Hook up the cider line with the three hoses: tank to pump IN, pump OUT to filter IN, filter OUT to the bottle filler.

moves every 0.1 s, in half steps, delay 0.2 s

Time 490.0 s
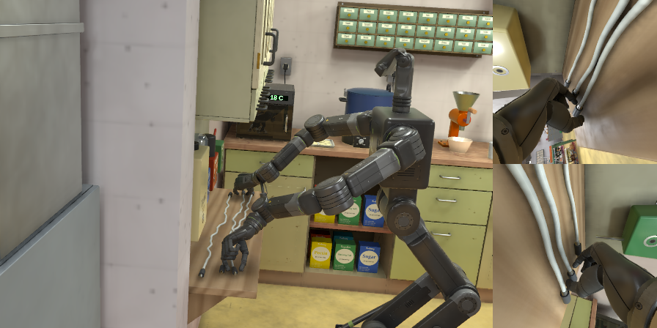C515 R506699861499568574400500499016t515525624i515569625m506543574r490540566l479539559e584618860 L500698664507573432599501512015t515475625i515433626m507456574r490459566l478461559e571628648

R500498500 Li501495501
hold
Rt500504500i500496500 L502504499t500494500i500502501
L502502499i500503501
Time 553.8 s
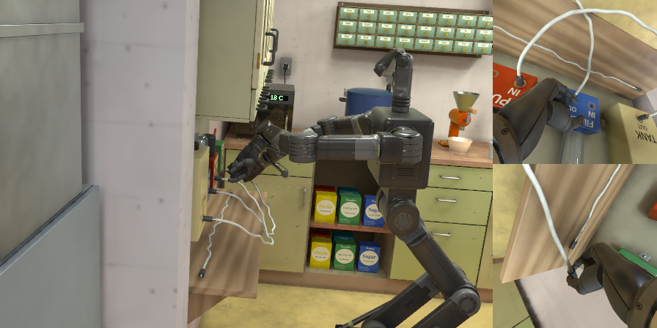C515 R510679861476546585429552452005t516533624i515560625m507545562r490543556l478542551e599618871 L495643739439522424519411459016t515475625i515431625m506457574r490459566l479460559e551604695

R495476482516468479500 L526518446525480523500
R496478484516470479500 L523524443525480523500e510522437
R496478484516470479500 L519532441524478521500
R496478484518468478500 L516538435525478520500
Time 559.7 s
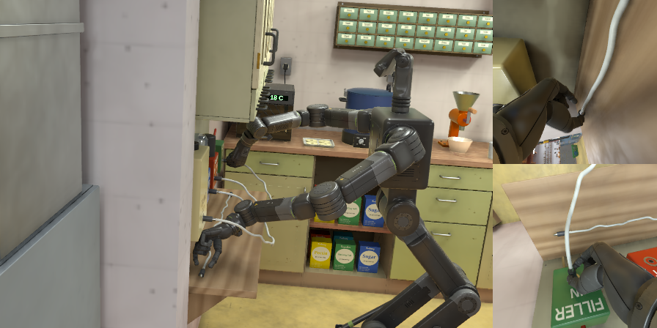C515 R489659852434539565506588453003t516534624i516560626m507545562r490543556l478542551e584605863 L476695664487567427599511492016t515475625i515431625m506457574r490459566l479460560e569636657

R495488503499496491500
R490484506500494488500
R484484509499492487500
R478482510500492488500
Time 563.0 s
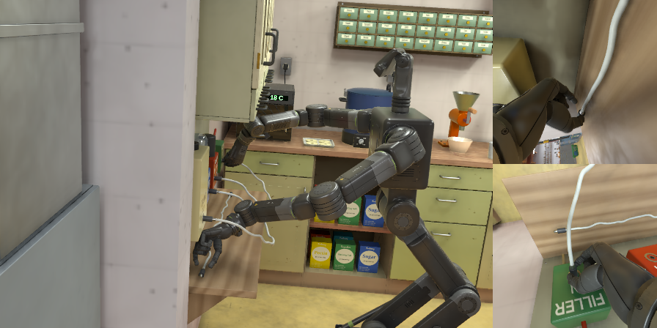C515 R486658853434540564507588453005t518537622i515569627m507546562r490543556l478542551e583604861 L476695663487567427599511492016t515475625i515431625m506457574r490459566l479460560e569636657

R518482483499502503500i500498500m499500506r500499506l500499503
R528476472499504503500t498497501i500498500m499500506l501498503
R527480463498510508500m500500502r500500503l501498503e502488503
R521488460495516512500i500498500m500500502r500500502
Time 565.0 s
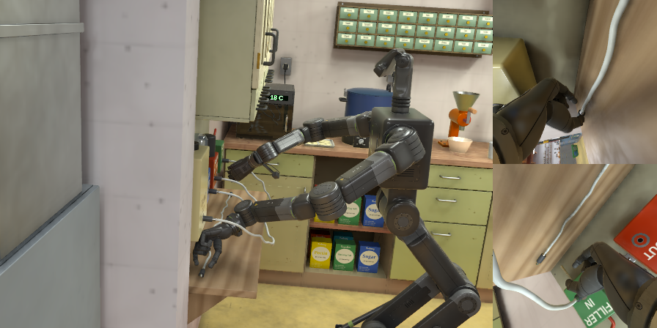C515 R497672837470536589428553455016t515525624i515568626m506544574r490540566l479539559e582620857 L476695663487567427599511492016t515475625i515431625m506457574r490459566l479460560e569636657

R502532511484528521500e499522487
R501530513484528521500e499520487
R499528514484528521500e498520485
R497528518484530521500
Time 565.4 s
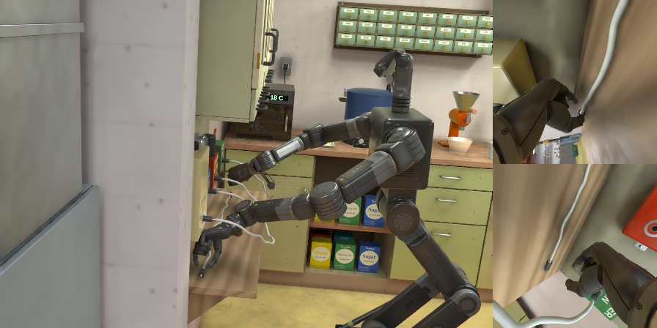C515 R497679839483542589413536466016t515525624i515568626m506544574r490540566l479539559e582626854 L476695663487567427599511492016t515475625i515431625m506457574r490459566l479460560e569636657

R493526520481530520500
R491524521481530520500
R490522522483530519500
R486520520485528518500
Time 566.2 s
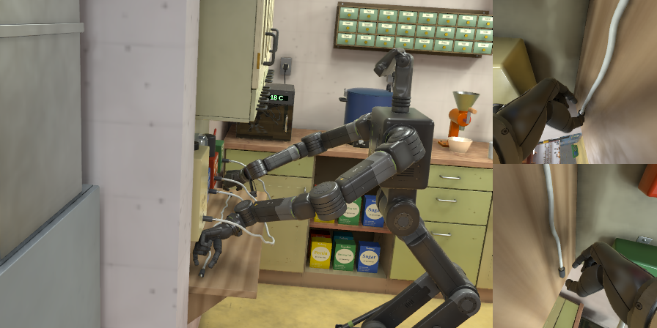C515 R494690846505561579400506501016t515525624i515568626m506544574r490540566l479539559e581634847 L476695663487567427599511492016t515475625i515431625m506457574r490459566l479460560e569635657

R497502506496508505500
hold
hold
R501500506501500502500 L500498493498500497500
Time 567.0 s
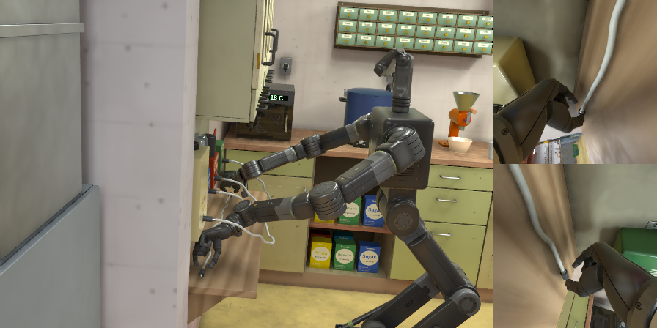C515 R492693850510567574401500513016t515525624i515568626m506544574r490540566l479539559e580636844 L476696662489567426599508492016t515475625i515431625m506457574r490459566l479460560e569635657

R502516508 L500510479500500493500
R502514503 L500510488500500496500
R504510502 L501506495
R503504501 L502504499
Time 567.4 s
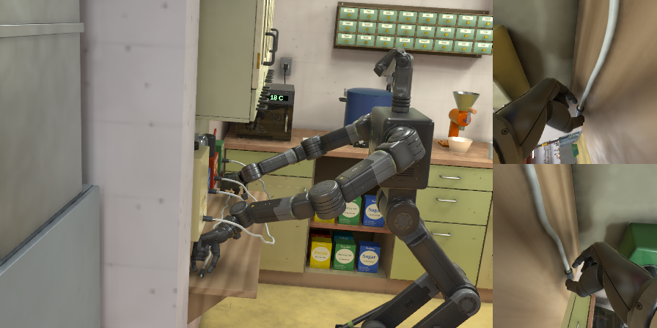C515 R492697853510567574401500513016t515525624i515568626m506544574r490540566l479539559e580637844 L475698657493567426600501492016t515475625i515431625m506457574r490459566l479460560e568635657

hold
hold
Rt500503500i500495500 Lt500497500i500503500
Rt500505500i500493500 Lt500494500i500505500
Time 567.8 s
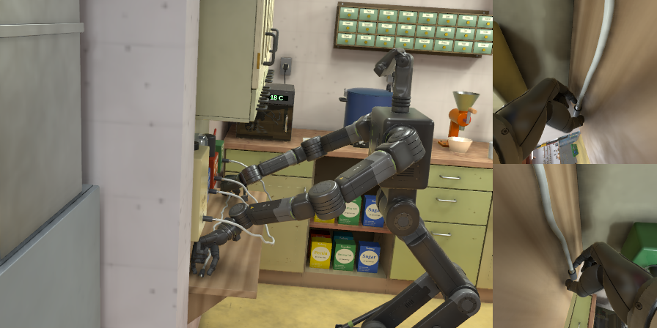C515 R492699853509567574401500513016t515525624i515568626m506544574r490540566l479539559e580638843 L475699656494567426600500492016t515475625i515431625m506457574r490459566l479460560e568635658

R500496500i501493499 Li500506500
Rt500504500i501493499 Lt500495500i500506500
Rt500504500i501494500 Lt501495500i501506500
Rt500501500i500499500 Lt501495500i501507500
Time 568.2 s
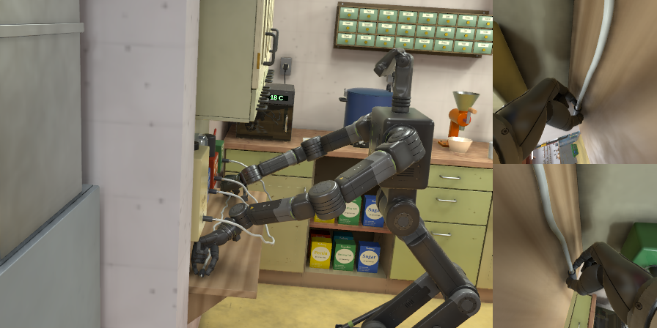C515 R492699853509567574401500513008t515530624i515561625m506544574r490540566l479539559e580637843 L475699656494567426600500492009t514470625i515436626m506457574r490459566l479460560e568635658

Rt501512496i502489495m500500499r500501498l500500499 Lt500499499i500504499
Rt503524491i504478490m500500497r500500497l501500497 L502498499t501487496i502514495m500500499r500500499l500500499
Rt504531486i506471485r500500497 Lt503476490i505524489m500500497r500500497l500500497
Ri505472486m500500497r500500497l501501497 Lt502479493i503520492l501500497
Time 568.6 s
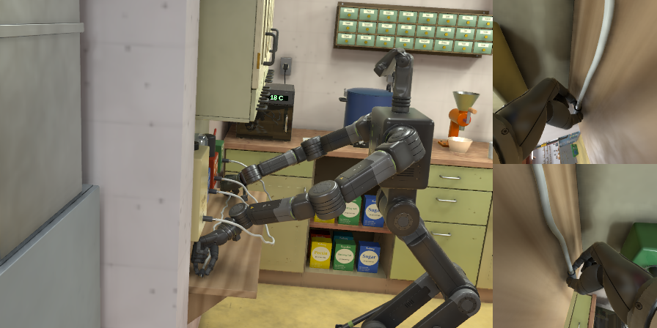C515 R492699853509567574401500513005t515531624i516559625m506544573r490540565l478539558e580637843 L475699656494567426600500492006t515469625i515439626m506457574r490459566l479460560e568635658

Ri505471485m500500497r500500497 Lt501485495i502514495m500500497r500500497
Rm500500497r500500497l500500498 Lm500500497r500500497l501499498
Rm500500497r500500497l500500498 Lt502485495m500500497l500500498
Lm500500497r499500497l500500498
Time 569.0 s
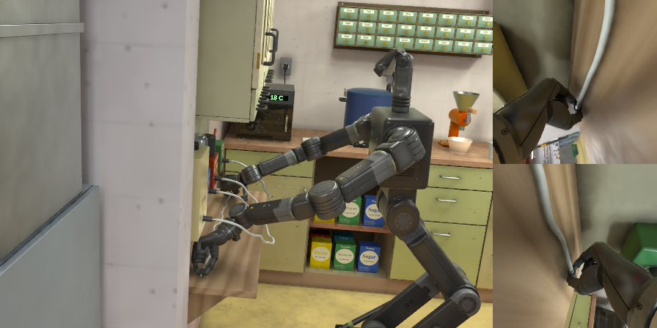C515 R492699853509567574401500513004t515533624i516559625m506544569r490540561l479540555e580637843 L475699656494567426600500492004t515467624i516440625m506456571r491459562l479460557e568635658

Rm500500497r500501497l500501498 Lm500500497l500500498
Lm500500497r500499497l500499498
Rm500500497l500501498
Rm500500497r500501499 Lm500500497r500499498l500499498
L504496500
L516494500
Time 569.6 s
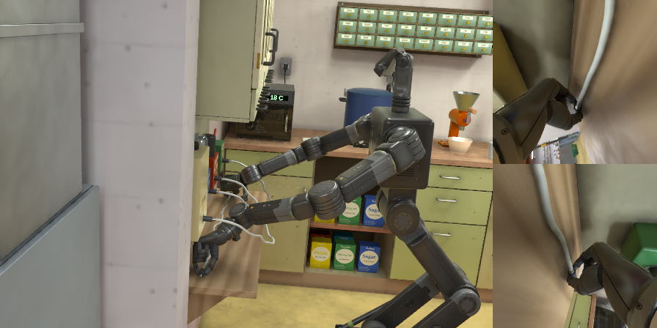C515 R492699853509567574401500513004t515533623i516559625m507544565r490541557l478541552e580637843 L475699656494567426600500492004t515467624i516440625m507456566r490459558l479459553e568635658

Rt503529488m500501500r500501499 L528490500m500499499r500499499l500499499
L539486508497504499500
L547482521493510500500e516490463
L548478544486518496500
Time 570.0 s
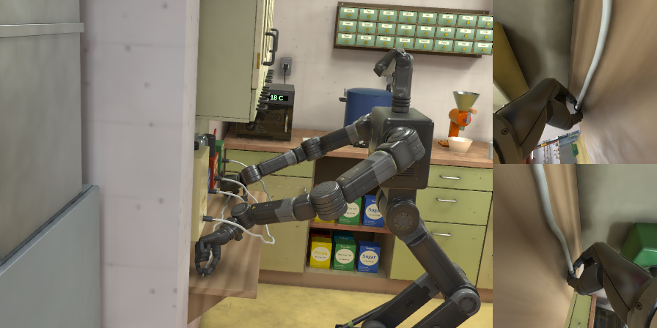C515 R492699853510567574401500513004t515533624i516559625m507545563r490542556l478541551e580637843 L478698656494567426600500491005t515467624i516440625m507456563r490458556l478458551e570635655

L543474563483524494500t502483494i503516494r499499500
L536472571480528493500t502480493i503519493
L534470571479530491500t503477491i504522491
L532468567479532491500t503479493i504520492
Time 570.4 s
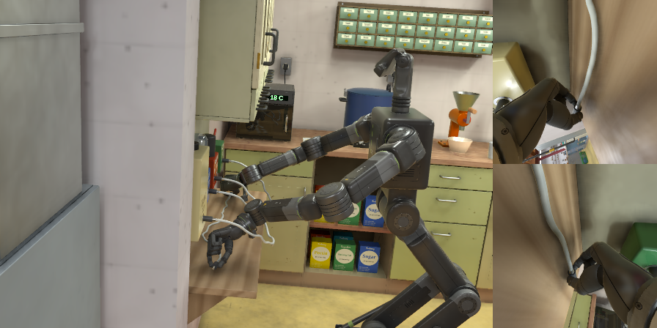C515 R492699853510567574401500513005t515532624i516559625m507545563r490542556l478541551e580638843 L486694664486561422598497480005t515467624i516440625m507455563r490458556l478458551e572633649

L528466560480532489500t502486496i503514495m500499499r500500499
L525466552480532489500i502515495
L523466549480530489500e488476500
L521466545480530486500t501485495
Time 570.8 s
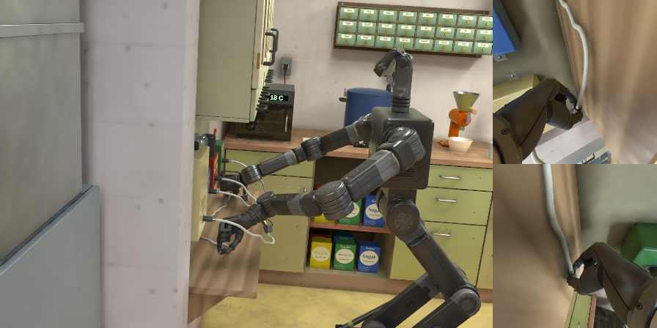C515 R492699854510567574401500513005t515532624i516559625m507545563r490542556l478541551e580638843 L492688677472551418591487461005t515467624i517440626m507455563r490457556l478458551e572632648

L519466542480530486500
L516466537480532486500
L513466534482530485500
L512468532484530484500
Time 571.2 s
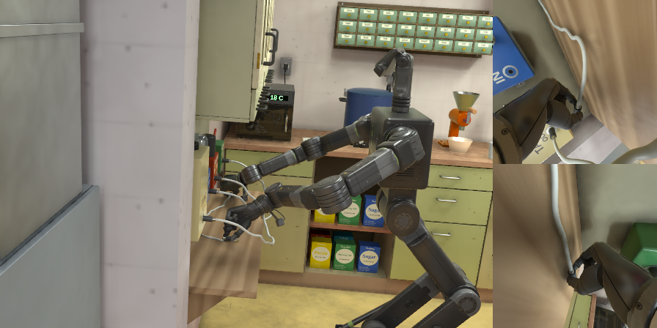C515 R492699853510567574401500513005t515532624i516559625m507545563r490542556l478541551e580637843 L495681687459542419579472445005t516467624i516439626m507454562r490457555l478458551e570627648

L510468533484530484500
L507468533485530481500
L507470533485532481500
L506474534486532480500
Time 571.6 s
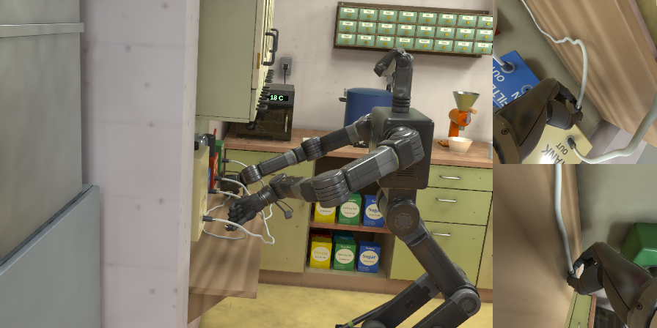C515 R492699853510567574401500513005t515532624i516559625m507545563r490542556l478541551e580637843 L497675694446538425562457434005t516466624i516439626m507454562r490457555l478458551e568622647

L504476535487530482500
L500476537489530481500
L500480539489532481500e483466514
L498482540489530481500
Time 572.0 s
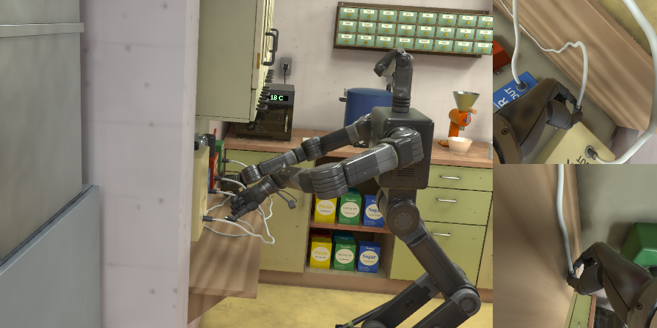C515 R492699853510567574401500513005t515532624i516559625m507545563r490542556l478541551e580637843 L497670701436538434540443428005t516466624i516439626m507454562r490457555l478458551e566616648

L499486542492528482500
L499490538493526483500
L498492533494522485500
L499494531495520487500
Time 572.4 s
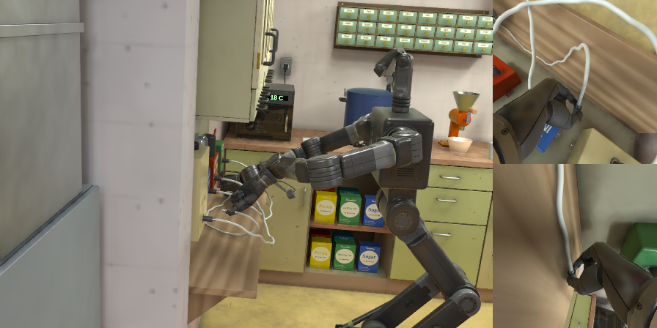C515 R492699854510567574401500513005t515532624i516559625m507545563r490542556l478541551e580638843 L496667710428543445516434427005t516466624i516439626m507454562r490457555l478458551e563610651

L498496529496516489500
L500496523498514492500
L501496513499508494500
hold
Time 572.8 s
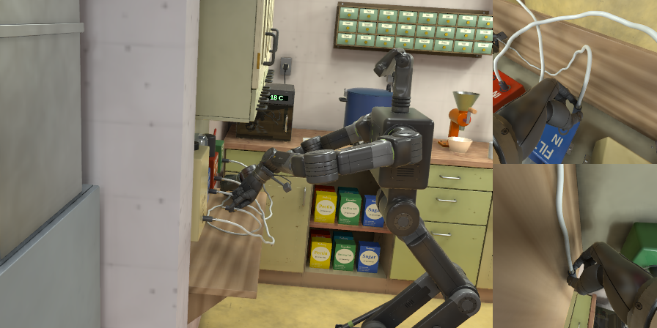C515 R492699854510567574401500513005t515532624i516559625m507545563r490542556l478541551e580638843 L496666717425547454500430429005t516466624i516439626m507454562r490457555l478458551e560608655

L501498502
hold
hold
hold
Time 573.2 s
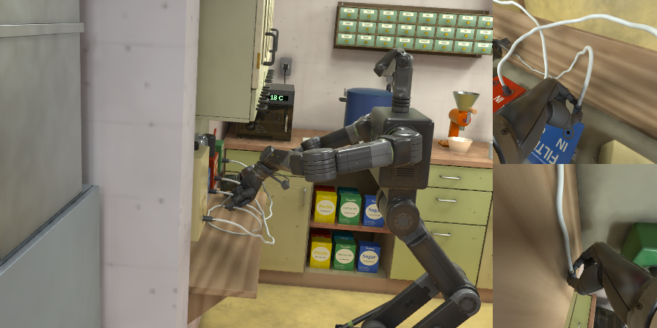C515 R492699854510567574401500513005t515532624i516559625m507545563r490542556l478541551e580638843 L495666719425549456495429429005t516466624i516439626m507454562r490457555l478458551e559607656

L493490500501502497500
L481480499499502494500
L465468499498502489500
L459464501499502487500
L459468501500502488500
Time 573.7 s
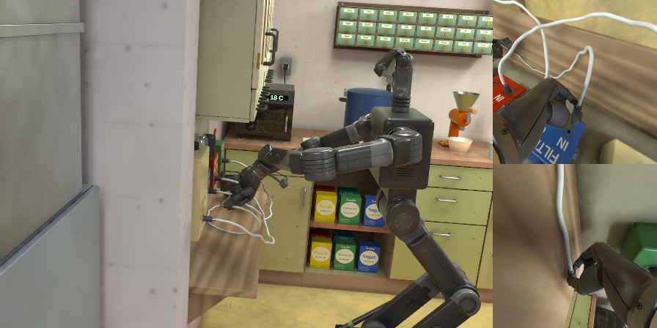C515 R492699854510567574401500513005t515532624i516559625m507545563r490542556l478541551e580638843 L493665719425551457493429429005t516466624i516439626m507454562r490457555l478458551e559606657

L466478501500502493500
L472488500
L481494499
Lt501487496i502516494
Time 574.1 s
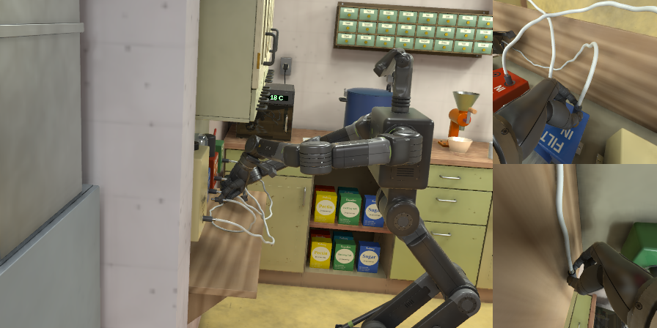C515 R492699854510567574401500513005t515532624i516559625m507545563r490542556l478541551e580638843 L485660719429556457487430430005t516466624i516439626m507454562r490457555l478458551e557603661

L500498500
hold
hold
L500498500
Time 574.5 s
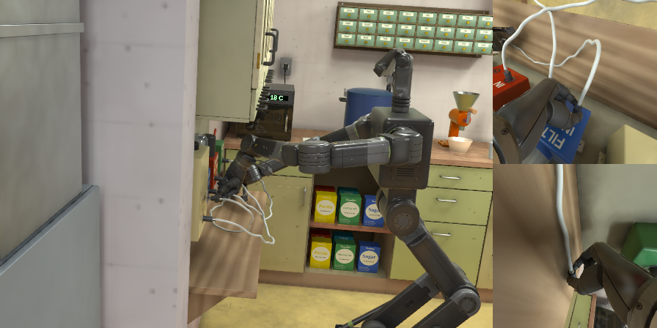C515 R492699854510567574401500513005t515532624i516559625m507545563r490542556l478541551e580638843 L482659719429556457487430430005t516467624i516440626m507454562r490457555l478458551e556603663

L497500499
L493498500
L490498499
L488496500
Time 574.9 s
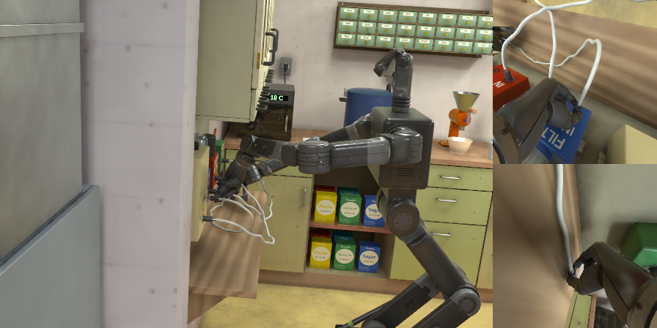C515 R492699854510567574401500513005t515532624i516559625m507545563r490542556l478541551e580637843 L482659719429556457487430430005t516467624i516440626m507454562r490457555l478458551e556603663

L488498500
L491498501t500484495i502517494
R502498499 Lt500481493i503520492m500501501
Lt500478492i504523491
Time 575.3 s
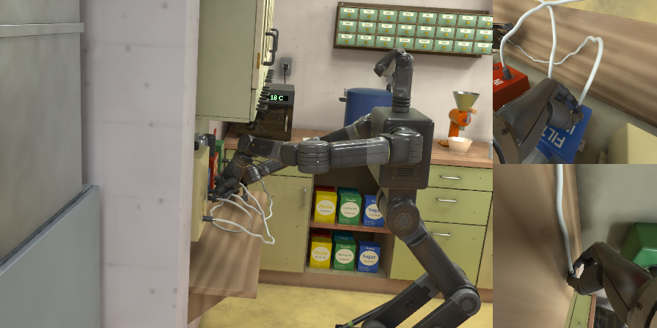C515 R492699854509567574401500513005t515532624i516559625m507545563r490542556l478541551e580637843 L480659719429556457487430430005t517467624i516440626m507454562r490457555l478458551e555604665

Lt501475490i505526489
Lt501472488i506528486
Lt501469486i506531484
hold
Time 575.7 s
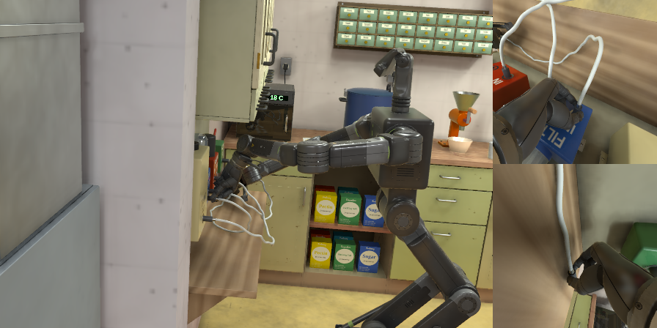C515 R492699853510567574401500513005t515532624i516559625m507545563r490542556l478541551e580638843 L479659719429556457487430430004t517467624i516440626m507455563r490457555l478458551e555604665

hold
Lt501470486
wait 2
L498494497501504497500
L494490494499506494500
L488488491499510491500
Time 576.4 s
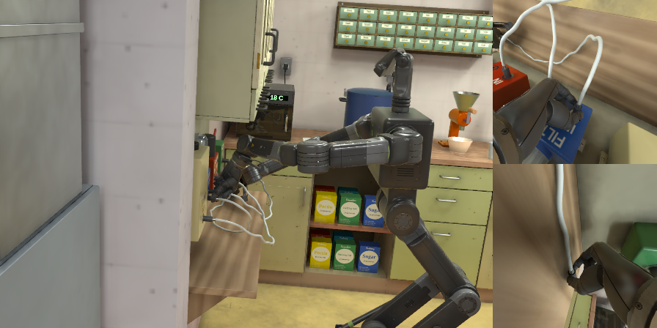C515 R492699854510567574401500513005t515532624i516559625m507545563r490542556l478541551e580638843 L479659719429556458487430430004t517466624i516441625m507455563r490457555l478458551e555604665

L481486488498512489500
L476486486499510491500t500471487
L470486487500508493500
L465486488501506497500t501473488
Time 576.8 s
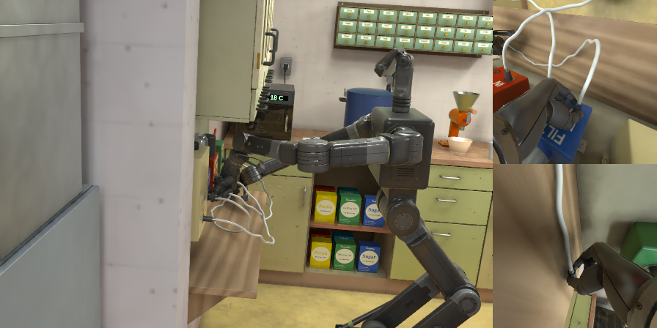C515 R492699854509567574401500513005t515532624i516559625m507545563r490542556l478541551e580638843 L478658718431561462476431432002t517464623i516439626m507455563r490457555l478458551e555603666

L464488489500504500500e496490516
L467490491
hold
hold
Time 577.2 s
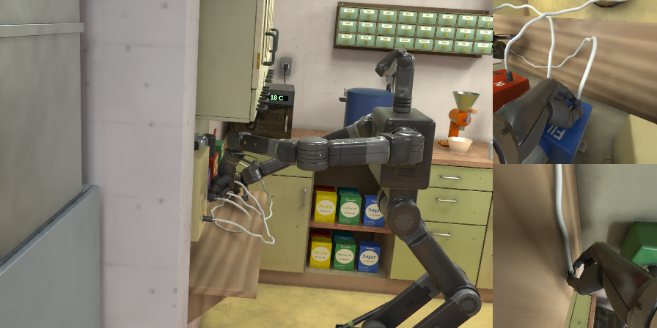C515 R493699854509567574401499513005t515532624i516559625m507545563r490542556l478541551e580638843 L476658718432564465470432433000t521458621i516434627m507455563r490457555l478458551e554603669

hold
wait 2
L492496493502492511500
L502498499501486518500
L507502500502482520500
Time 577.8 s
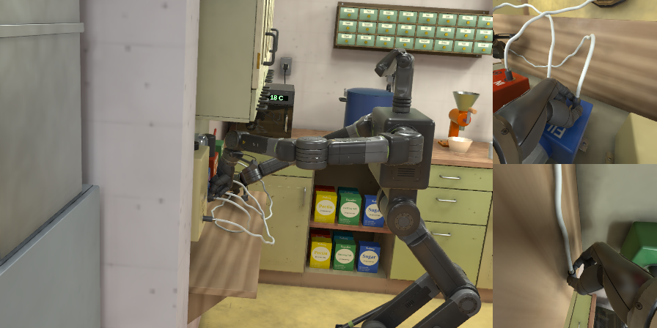C515 R492699854509567574401500513005t515532624i516559625m507545563r490542556l478541551e580638843 L475658718432565465470432433000t522456621i516432627m507455563r490457555l478458551e554602670

L511502503503484517500
L508500502502490511500t500477488i506537483
L507498500t502475487i506535484
Lt501480491i504527489m500499499
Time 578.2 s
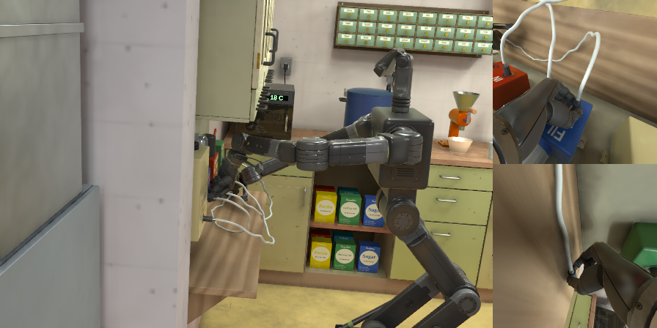C515 R492699854510567574401500513005t515532624i516559625m507545563r490542556l478541551e580638843 L476658718429558459484430430000t519460622i515435627m507455563r490457555l478458551e555602666

Lt502479491i505528489
Lt502476489i505531487
Lt503473486i507534485
hold
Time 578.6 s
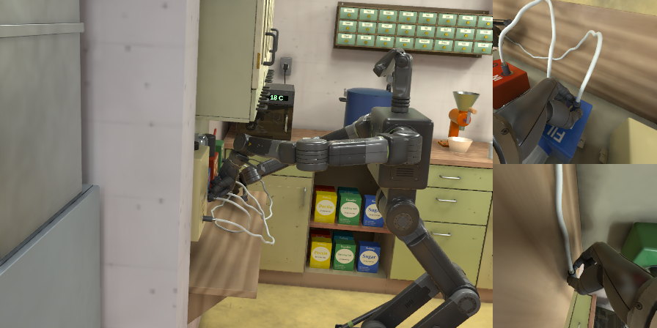C515 R492699854510567574401500513005t515532624i516559625m507545563r490542556l478541551e580638843 L476658719429556458486430430001t518461623i515435626m507454562r490457555l478458551e555602666

R503492498 L504498500t502486494i503518494
R503484498 L503498501t500501500i499500500
R506474494500496500500 Lt500501500i500499500
R511466487502490496500e503482521 L502498499t500501500i500499500
R518464476506482494500 Lt500501500i500499500
R525470463509472492500 Lt500502500i500498500
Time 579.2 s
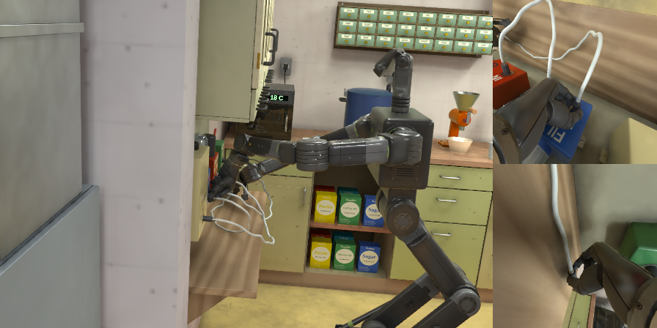C515 R492697853509567574401500512005t515532624i516559625m507545563r490542556l478541551e581637845 L477658719429556458486430430004t518463623i515434627m507454562r490457555l478458551e555602666

R530476455510468490500 L504496500t499509501i500495499m500500503r500501504l501502502
R531474454511464487500t505529487r499501500 L508492502t498510501i500498499m500502507l500501502
R528472456513464486500 L517482506i500500499m500503508r500502506l500501504
R526472457514464488500 L533468513499500503500t498504501m499501508l500501503
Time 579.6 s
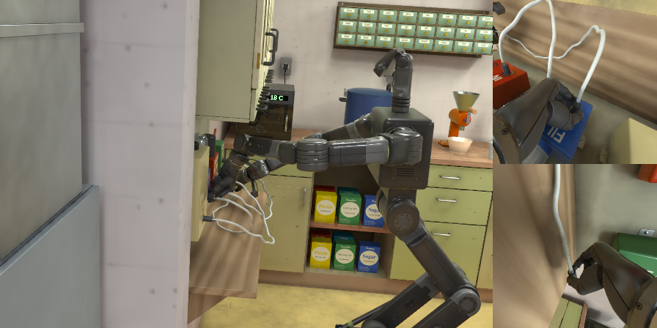C515 R496691847499562578400505495005t515532624i516559625m507545563r490542556l478541551e584634851 L477658719429556458486430430009t518467623i515431626m507454563r490458556l478458551e555602666

R524472458514464488500 L553458511501500506500i500501500r500500502l501502504
R521472460511466487500t501529488 L574456504501500509500i500501500m500500502r500500502l501501503
R517470461513466486500 L591460485502498511500t500506500i500495500m500500502r500500502l501501504e525474439
R517470461513466486500 L599464468501500509500t500511500i500490500r500500502l500500502
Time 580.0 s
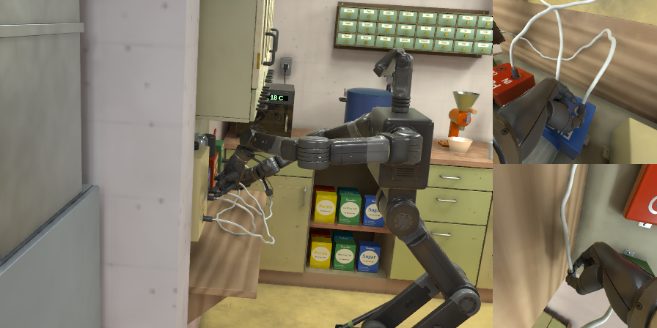C515 R501685839484556582405515471004t518533624i516559625m507545563r490543556l478541551e587631857 L483653721428555458487430430016t515475624i515430626m506457572r490459562l478460556e556600663

R515468462513464486500 L599478452501500502500t500512500i500489500r500500502
R513472463513466486500e497472511 L593494442499500494500l500500501
R509470463514466485500 L577506445498498489500
R506472462514466485500t499529487 L554510457498498489500r500500501
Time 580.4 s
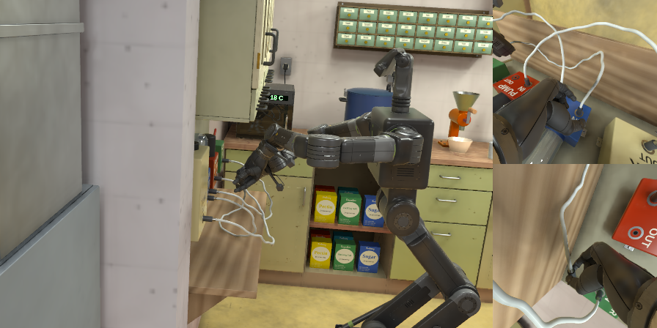C515 R504680831470551581417527452004t518533624i516559625m507545563r490543556l478541551e588626860 L501646716425551459491430429031t515484625i515422626m506457574r490459565l478461559e562596650

R505472465513466483500 L531510473498498492500
R503474466513466483500
R502474464513468483500
R500476461513468483500
